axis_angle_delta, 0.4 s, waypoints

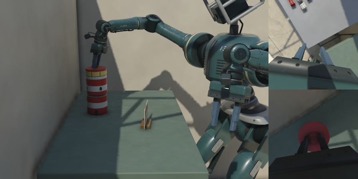R 539 -465 263, 19 -15 -97, -64 -77 0, 33. L 435 460 243, 22 11 -97, 42 -91 0, 48. Base. Camera 1042 1184 602, -39 -88 -27, -91 40 0

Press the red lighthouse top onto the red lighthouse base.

right position: 0.0 0.0 -2.8; rotation: 0.14 -0.14 -0.98 0.5; gripper: 0.0
left position: 0.0 0.0 0.0; rotation: -0.41 -0.31 0.85 0.6
base: 0.0 0.0 0.0
